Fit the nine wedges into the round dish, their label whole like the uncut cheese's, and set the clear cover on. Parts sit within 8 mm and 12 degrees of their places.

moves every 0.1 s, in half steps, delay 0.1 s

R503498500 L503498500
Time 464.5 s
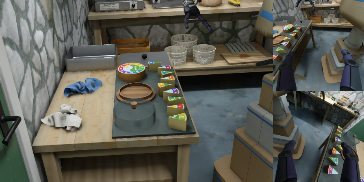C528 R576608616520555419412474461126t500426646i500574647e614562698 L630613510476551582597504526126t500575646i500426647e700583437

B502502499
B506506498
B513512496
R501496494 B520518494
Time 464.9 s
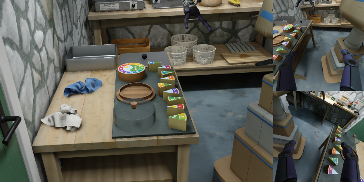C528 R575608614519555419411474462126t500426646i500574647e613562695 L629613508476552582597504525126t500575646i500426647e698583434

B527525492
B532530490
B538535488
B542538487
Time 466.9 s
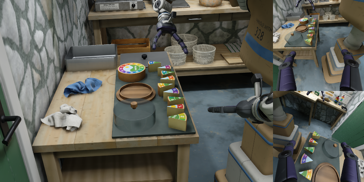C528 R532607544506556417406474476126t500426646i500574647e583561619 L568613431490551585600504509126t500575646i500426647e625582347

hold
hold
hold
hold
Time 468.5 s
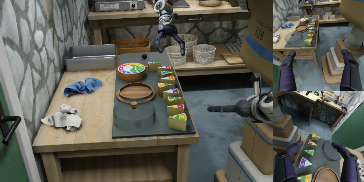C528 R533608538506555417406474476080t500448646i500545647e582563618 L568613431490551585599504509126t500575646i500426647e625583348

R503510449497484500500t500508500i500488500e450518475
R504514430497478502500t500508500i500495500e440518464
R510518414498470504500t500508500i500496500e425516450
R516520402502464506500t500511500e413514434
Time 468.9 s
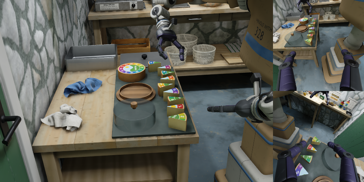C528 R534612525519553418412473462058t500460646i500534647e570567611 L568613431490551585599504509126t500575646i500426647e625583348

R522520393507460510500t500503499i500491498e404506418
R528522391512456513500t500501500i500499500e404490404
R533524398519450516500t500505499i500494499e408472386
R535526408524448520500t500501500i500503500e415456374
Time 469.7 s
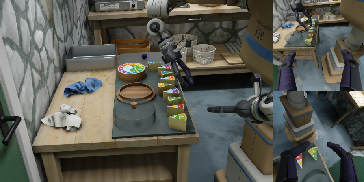C528 R544623493545579458460476412048t500467646i500531646e542557572 L568613431490551585599504509126t500575646i500426647e625583348

R490516493534464534500e495432390
R481508501532468534500e507438399
R475502506527474530500e513450415
R479498508522480524500e514464433
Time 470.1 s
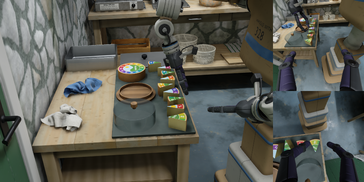C528 R541627491531594488488491401048t500467646i500532646e540543550 L568613431490551585599504509126t500575646i500426647e625582348

R483496507516486518500e512474452
R492496506510494510500
hold
hold
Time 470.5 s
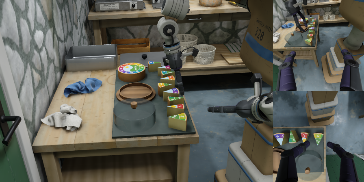C528 R537627493521598500497500400048t500467646i500532646e543537540 L568613431490551585599504509126t500575646i500426647e625583348

hold
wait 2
R505496504
hold
hold
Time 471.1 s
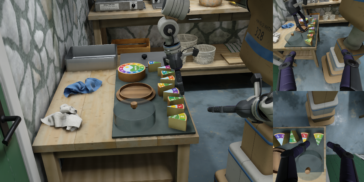C528 R537627493521598500497500400048t500467646i500532646e543537540 L568613431490551585599504509126t500575646i500426647e625583348

hold
R500524503
R500552503498500501500
R497584502
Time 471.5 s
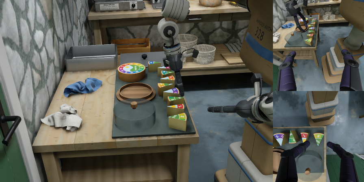C528 R537632493521598500497500400048t500467646i500532646e542540540 L568613431490551585599504509126t500575646i500426647e625583348

R497594502
R500586503
R501562502
R501532502
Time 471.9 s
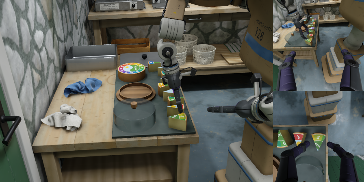C528 R536649493521598499497500400048t500467646i500532646e541552537 L568613431490551585599504509126t500575646i500426647e625583348

hold
R502498503
hold
R502500503
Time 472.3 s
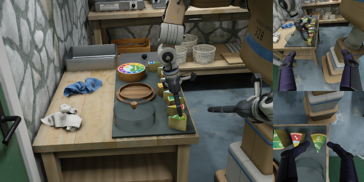C528 R536650493521598499497500400048t500467646i500532646e541553537 L568613431490551585599504509126t500575646i500426647e625583348

R501516502500502500500
R501532502
R501538502
R502534503t500504500i500496500
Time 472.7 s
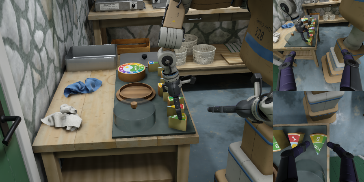C528 R536656493521598499496500400048t500467646i500532646e541557536 L568613431490551585599504509126t500575646i500426647e625583348

R504522502
R504510502t500504500i500496500
R502502503t500504500i500496500
Rt500504500i500496500
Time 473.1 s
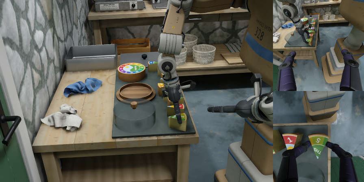C528 R536659493521598499496500400039t500472646i500528646e541560535 L568613431490551585599504509126t500575646i500426647e625583348

Rt500500501i500499500
Rt500503499i500495499
R502494503t500504498i500493498
R502472503t500506498i500492498e497480500
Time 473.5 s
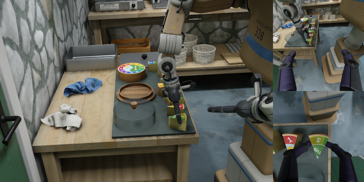C528 R536659493521598499496500400036t500473646i500526646e541560535 L568613431490551585599504509126t500575646i500426647e625583348

R501446502i500492498e498460504
R501416504498498501500e499440516
R497404512499492498500t500506499i500491498e501434519
R479420540499470498500i500490498e504440516
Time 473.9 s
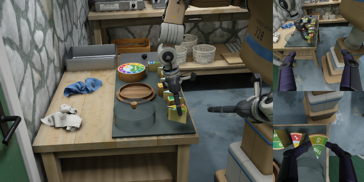C528 R536647493520598499497499400035t500474645i500526646e541553537 L568613431490551585600504509126t500575646i500426647e625583348

R462458567502448499500t500507498i500489497e506458508
R451484582500436500500t500508498i500488497
R449494586500432500500t500509498i500488497e500494510
R450498585500432500500i500487497e496508515
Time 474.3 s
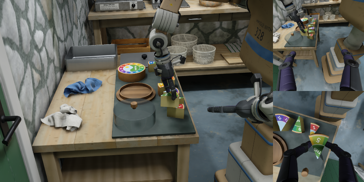C528 R526640508519598507538499407034t500475646i500525646e541542542 L568613431490551585599504509126t500575646i500426647e625583348

R451500589500432500500e496510515
R453500588501432502500e497506517
R451500587501432502500e498504521
R453500585501432502500e497508524
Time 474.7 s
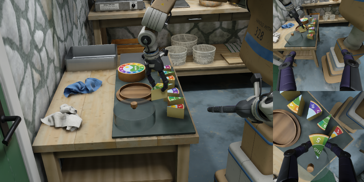C528 R515640526514598515576499435033t500475646i500525646e540543548 L568613431490551585599504509126t500575646i500426647e625583348

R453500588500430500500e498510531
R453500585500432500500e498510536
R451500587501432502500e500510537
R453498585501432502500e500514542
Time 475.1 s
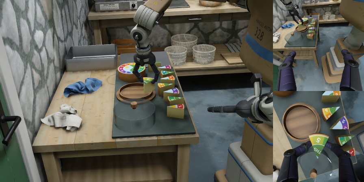C528 R504641543506598520597499477033t500475646i500525646e540545556 L568613431490551585599504509126t500575646i500426647e625583348

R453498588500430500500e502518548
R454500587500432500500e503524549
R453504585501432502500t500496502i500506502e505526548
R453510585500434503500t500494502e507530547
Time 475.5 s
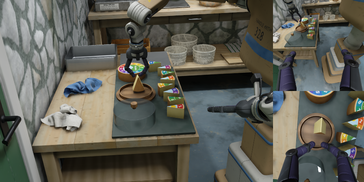C528 R494641560496598520597499524017t500481645i500515644e541549567 L568613431490551585599504509126t500575646i500426647e625583348

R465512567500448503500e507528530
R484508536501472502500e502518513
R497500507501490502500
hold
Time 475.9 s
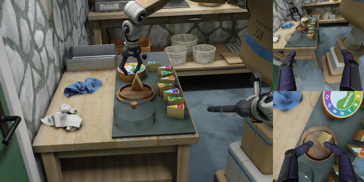C528 R488643569491598519589499546030t500477646i500523647e542552571 L568613431490551585599504509126t500575646i500426647e625583348

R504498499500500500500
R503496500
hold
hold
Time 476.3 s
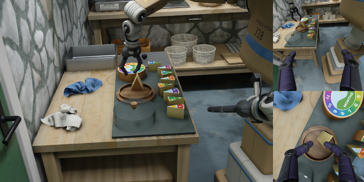C528 R488643569491598519588499547030t500476646i500523647e542552571 L568613431490551585599504509126t500575646i500426647e625583348

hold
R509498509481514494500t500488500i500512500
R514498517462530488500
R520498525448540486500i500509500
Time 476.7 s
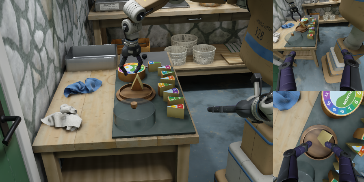C528 R489643570495599511591500541042t500470646i500529647e542552572 L568613431490551585599504509126t500575646i500426647e625583348

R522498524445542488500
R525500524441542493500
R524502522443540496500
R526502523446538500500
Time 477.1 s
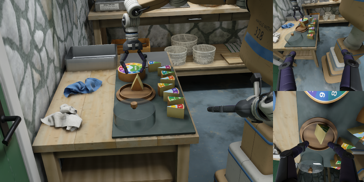C528 R493644574499595469600503509053t500465646i500534647e547559585 L568613431490551585599504509126t500575646i500426647e625582348

R523502518452532502500
R515500511471520504500
R508498501
R505496497498502501500
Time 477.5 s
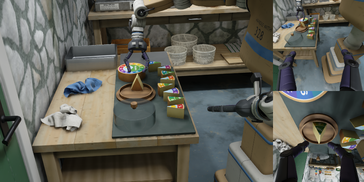C528 R496644576492586449600505493053t500465646i500534647e552563594 L568613432490551585599504509126t500575646i500426647e625583348

hold
hold
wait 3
R504496495
hold
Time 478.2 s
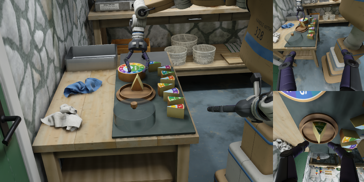C528 R496644576492586449600505492053t500465646i500534647e553563595 L568613431490551585599504509126t500575646i500426647e625583348

hold
hold
R504512499
R504528499
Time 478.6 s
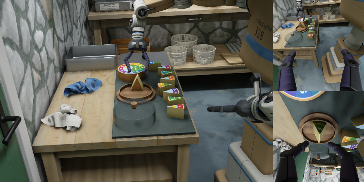C528 R496645576492586449600505492053t500465646i500534647e553564595 L568613431490551585599504509126t500575646i500426647e625583348

R504538499
R503536500498500501500
R503536500
R504538499
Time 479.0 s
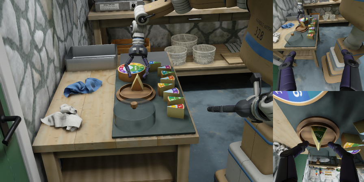C528 R496653576492585448600505492053t500465646i500534647e551569591 L568613431490551585599504509126t500575646i500426647e625583348

R504536499
R503528498t500506500i500494500
R502518499t500501500i500498500
R503508500t500505499i500492498
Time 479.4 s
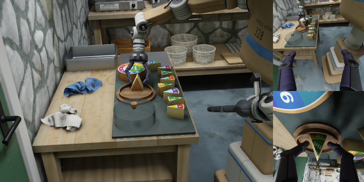C528 R496660576492585448600505492048t500467646i500532647e551574588 L568613431490551585599504509126t500575646i500426647e625583348

Rt500505500i500495500
R503498498
Rt500504501i500497501
Rt500501500i500498500
Rt500504499i500492498
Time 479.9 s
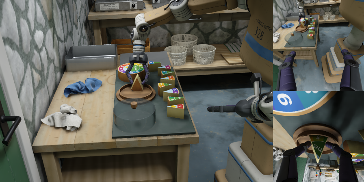C528 R496661576492585449600505492038t500472646i500527647e550575587 L568613431490551585599504509126t500575646i500426647e625583348

Rt500508497i500487496
R504492499t500509497i500485496
R504472499t500511497i500485496
R503448498503498500500i500485496
R501436494518494497500t500510498i500486496
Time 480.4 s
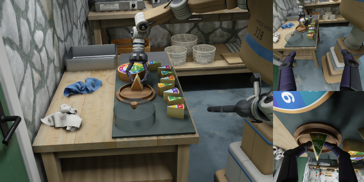C528 R496656576492586449600505493021t500479644i500517644e551571590 L568613431490551585599504509126t500575646i500426647e625583348

R497436490534488496500i500492498
R495456486549482497500t500500501i500501501
R492478486558478498500t500491503i500513504
R492494486562478500500
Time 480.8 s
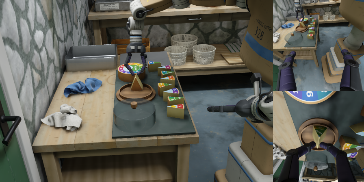C528 R494648575496596471600504503012t500483644i500512643e550562590 L568613431490551585599504509126t500575646i500426647e625583348

R495496489541486502500
R501496494518494502500
R504498502
hold
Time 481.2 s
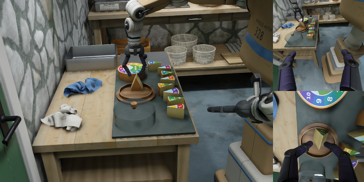C528 R493648574497600495599504512031t500476646i500523646e546558583 L568613431490551585599504509126t500575646i500426647e625582348

hold
R505500504478508496500t500498500i500503500
R509502509457516494500t500490500i500511500
R510504515441522493500
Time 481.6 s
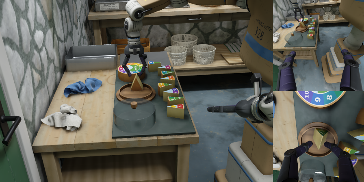C528 R493648574499599485600503508034t500474646i500525646e546559583 L568613431490551585599504509126t500575646i500426647e625583348

R510506515440522496500
R508514511451518501500i500503500
R509522506467512502500
R508518501483506500500
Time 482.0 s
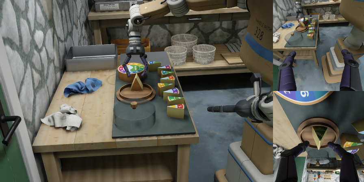C528 R494651576497587452600500494051t500466646i500534646e547568583 L568613431490551585599504509126t500575646i500426647e625583348

hold
hold
hold
R506512498
R506526495
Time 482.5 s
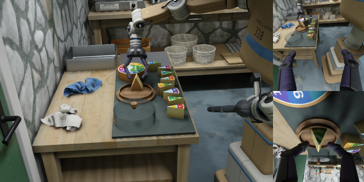C528 R495653576496585447600500493051t500466646i500534646e548573583 L568613431490551585599504509126t500575646i500426647e625583348

R506534495498502501500
R505528497t500505500i500494500
R505518497i500490500
R503508498t500505500i500495500
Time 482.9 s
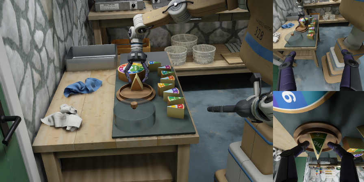C528 R495659576496585447600500492049t500467646i500533646e548577582 L568613431490551585599504509126t500575646i500426647e625583348

R503502498t500505500i500495500
Rt500503500i500499500
Rt500503499i500494499
Rt500506498i500489497
